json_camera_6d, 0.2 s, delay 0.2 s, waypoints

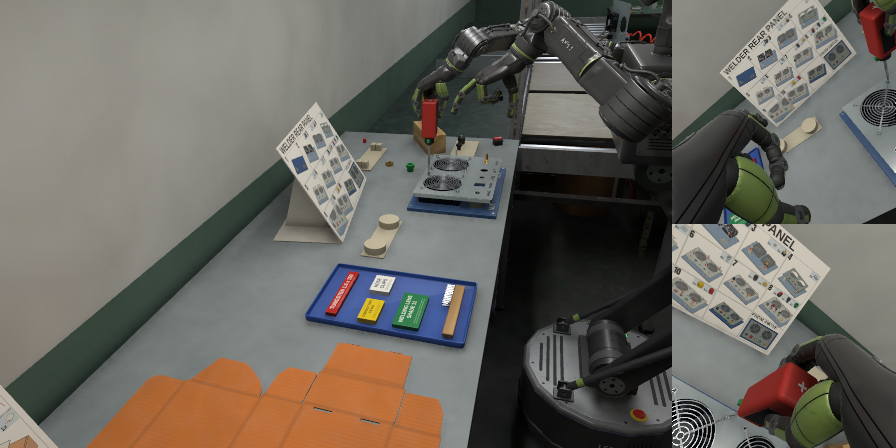R 274 -322 1511, 5 88 47, -94 -13 33, 35, tips 14 22 124, 24 72 125, 5 73 125, -10 43 55, -22 42 51. L 362 -261 1206, 8 88 47, 93 10 -35, 61, tips 14 -6 125, 19 -31 88, 4 -132 119, -9 -33 68, -19 -34 62. Base. Camera 690, -7 -88 -47
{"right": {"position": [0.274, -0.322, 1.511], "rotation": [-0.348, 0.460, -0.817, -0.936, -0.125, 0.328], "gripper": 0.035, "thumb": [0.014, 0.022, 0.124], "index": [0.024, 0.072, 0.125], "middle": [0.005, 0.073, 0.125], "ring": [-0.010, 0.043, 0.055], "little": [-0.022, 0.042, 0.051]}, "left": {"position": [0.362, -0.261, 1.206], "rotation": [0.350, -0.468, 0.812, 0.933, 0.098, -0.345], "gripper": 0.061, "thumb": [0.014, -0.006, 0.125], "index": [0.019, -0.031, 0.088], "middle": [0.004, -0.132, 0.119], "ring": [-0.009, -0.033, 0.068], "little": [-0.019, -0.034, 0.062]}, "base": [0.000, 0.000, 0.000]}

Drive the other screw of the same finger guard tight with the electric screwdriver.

{"right": {"position": [0.272, -0.322, 1.510], "rotation": [-0.365, 0.448, -0.816, -0.930, -0.132, 0.343], "gripper": 0.020, "thumb": [0.018, 0.064, 0.106], "index": [0.021, 0.048, 0.117], "middle": [0.005, 0.051, 0.116], "ring": [-0.010, 0.042, 0.056], "little": [-0.021, 0.041, 0.051]}, "left": {"position": [0.362, -0.261, 1.205], "rotation": [0.349, -0.468, 0.812, 0.933, 0.098, -0.345], "gripper": 0.061, "thumb": [0.014, -0.006, 0.125], "index": [0.019, -0.031, 0.088], "middle": [0.004, -0.132, 0.119], "ring": [-0.010, -0.033, 0.067], "little": [-0.018, -0.034, 0.062]}, "base": [0.000, 0.000, 0.000]}
